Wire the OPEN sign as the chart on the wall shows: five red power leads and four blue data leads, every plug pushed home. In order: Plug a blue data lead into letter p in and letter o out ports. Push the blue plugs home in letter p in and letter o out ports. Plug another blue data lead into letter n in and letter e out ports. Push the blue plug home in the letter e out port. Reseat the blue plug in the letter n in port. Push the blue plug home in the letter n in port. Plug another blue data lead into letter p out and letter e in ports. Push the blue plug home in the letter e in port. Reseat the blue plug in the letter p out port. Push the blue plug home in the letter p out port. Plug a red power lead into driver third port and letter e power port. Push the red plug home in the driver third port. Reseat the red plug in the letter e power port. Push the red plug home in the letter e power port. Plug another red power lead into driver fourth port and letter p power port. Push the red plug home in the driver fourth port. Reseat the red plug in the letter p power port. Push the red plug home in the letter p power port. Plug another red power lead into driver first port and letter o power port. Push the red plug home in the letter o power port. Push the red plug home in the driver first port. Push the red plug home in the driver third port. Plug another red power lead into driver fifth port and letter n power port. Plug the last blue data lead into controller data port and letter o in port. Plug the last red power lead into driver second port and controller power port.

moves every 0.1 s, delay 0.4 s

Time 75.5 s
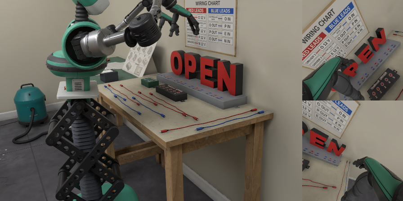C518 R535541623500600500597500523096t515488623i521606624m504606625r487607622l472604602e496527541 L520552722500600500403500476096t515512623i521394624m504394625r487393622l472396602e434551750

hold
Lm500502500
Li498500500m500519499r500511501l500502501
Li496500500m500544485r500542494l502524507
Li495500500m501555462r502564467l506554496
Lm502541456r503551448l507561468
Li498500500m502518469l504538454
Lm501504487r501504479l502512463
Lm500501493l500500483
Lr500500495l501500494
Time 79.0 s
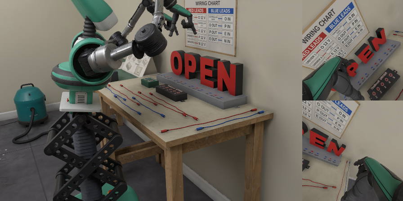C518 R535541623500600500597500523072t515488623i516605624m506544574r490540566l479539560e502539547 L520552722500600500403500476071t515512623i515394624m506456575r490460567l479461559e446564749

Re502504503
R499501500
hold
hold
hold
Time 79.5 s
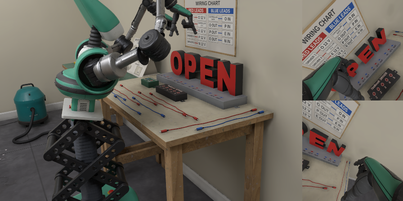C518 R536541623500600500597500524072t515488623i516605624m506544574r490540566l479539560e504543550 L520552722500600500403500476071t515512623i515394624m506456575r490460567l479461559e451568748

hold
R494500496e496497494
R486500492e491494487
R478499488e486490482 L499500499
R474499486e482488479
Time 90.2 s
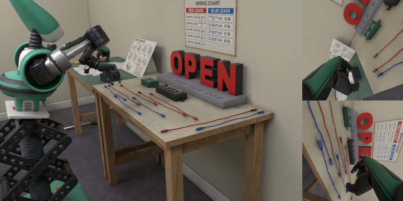C518 R444614692546571446578496562016t515525624i516567625m506544574r490540566l479539560e434543632 L411599773470585544419501442015t515475624i516432625m506457575r490460567l479461559e329578768

R505528509t500506499i501494499m500500499r500500499e507536507 L497545506507498504500t500494499i501507499m500500499
R503525506t501512497i502488497m500500497r500500497l500500498e507534503 L498538503505499503500t501488496i502513496m500500497r500500497l500500498
R502520503t500498501i500502501m500500501r500500501l500500501e505526501 L499527502503500502500t500502500i500498500m500500501r500500501l500500501
R501512501r500500501l500500501e502516501 L499516501502500501500m500500501r500500501
R500507500t499492502m500500502 L499508500t499509503i498490503l500500501
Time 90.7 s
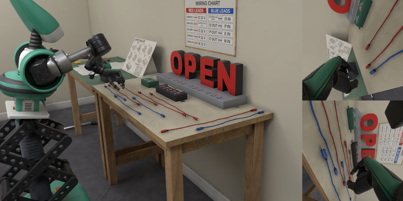C518 R448625698546571446578496562009t515530624i515563625m507544574r490540566l479539559e434552637 L409622778461574554421504438008t515470624i515437625m506457574r490460566l479461559e329583768

Li499496501
hold
hold
hold
hold
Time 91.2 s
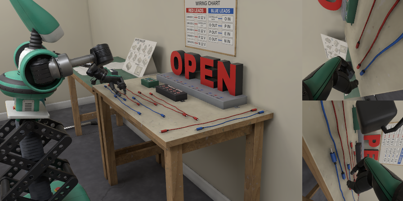C518 R449633700546571447578496562010t515529625i516564626m507544574r490540566l478539560e437564638 L408633779458570558422504438010t515471624i515435625m506457574r490460566l479461560e331588767

hold
R499499500500501500500
L500499500
hold
R500500499
hold
R501501499 L501501499
R505510498 L504508499500499500500
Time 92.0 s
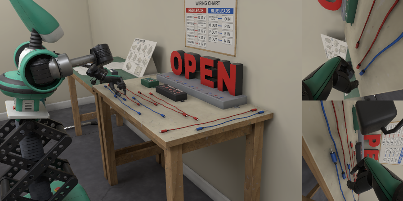C518 R449633700546571446579496562011t515529624i516565626m506544574r490540566l478539560e436564639 L409633779458571557422504438011t515472625i515435625m506457574r490460566l479461559e331588767

R508519497 L507515499
R506519498 L506516499
R502513499e501512500 L502513500
R499508500e502512498 L499509500
R500504500e502509498 L499505500
Rt502499500e501505498
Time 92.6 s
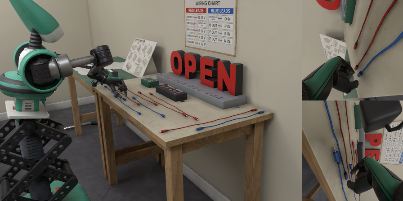C518 R451637699546571446579496561011t515529624i516565626m506544574r490540566l478539560e437567638 L410636778458570557422504437011t515472625i515435625m506457574r490460566l479461559e333590766

R501503499t503499500i500501499 Lt502500500
hold
Rt504499501 Lt503500500
Rt505499501 Lt504500500
Rt503503500i500497500 Lt503497500i500502500
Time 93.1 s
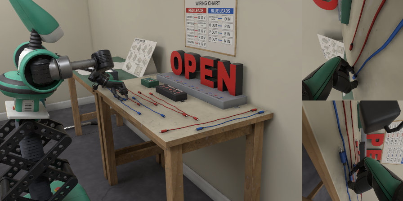C518 R451641699546571446579495562010t513529624i515565626m506544574r490540566l478539560e437571638 L411640778458570557422505437010t513471624i515435625m506457574r490460566l479461559e334591765

Rt503508498i501492498m500500497r500500497l500500498 Lt502495500i500504500
R501502499t504514496i502487496l501500497
Ri502488496m500500497r500500497 L500502501t502494500i500505500
Rm500500497r500500497l501501497 Lt502495500i501505500
Ri501492498m500500497r500500497 Lt502495500i501506500
Rm500500497r500500497l500500498 Lt502495500i501507500
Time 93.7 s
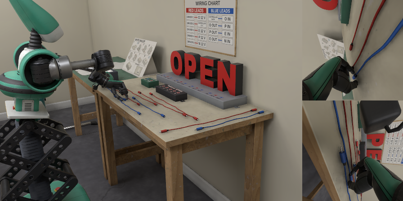C518 R451641699546571446579496562006t513532623i515562624m507544572r490540565l478539558e437572638 L411640778458570557422505437008t513470624i515437625m506457574r490460566l479461559e334591765

Rm500500497r500500497l500500498 Lt502495500i501508499
Rt502508498i501491498m500500497l500500498 Lt502497499i501506498
Lt502491497i502511496m500500498r500500498l500500499
Rm500500497r500501498l500501498 Lt503486495i503516494m500500497r500500497l500500497
Rt503510497i502490497 Lt503485495i503517494m500500497l501500497
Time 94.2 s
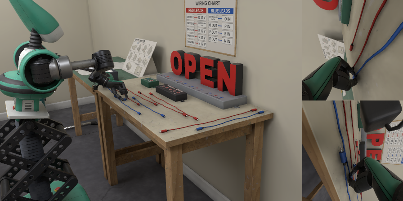C518 R451641699546571446579495562000t514537622i516559624m507544568r490540560l479540555e438572638 L411640778458570557422505437001t514465625i515440627m506457574r490460566l479461559e334591765

Li503518494m500500497r500500497
Rm500501499r499501499l500501499 Lt502486495m500500497r500500497l501499498
Lm500500497l500500498
Lm500500497r500500497l500500498
Rt502510497r500502499 Lm500500497r500500497l500500498
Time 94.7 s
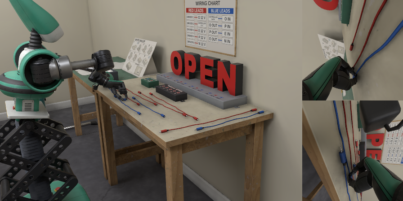C518 R451641699546571446579495562000t514537623i516559624m507544564r490541557l478541552e438572638 L411640778458570558422505437000t514463624i516441626m506457572r490460564l479461557e334591765

hold
Lm500500497r500499498l500499498
hold
hold
Rt502511497i502488496 Li503518493m500499498r499499499l500499499
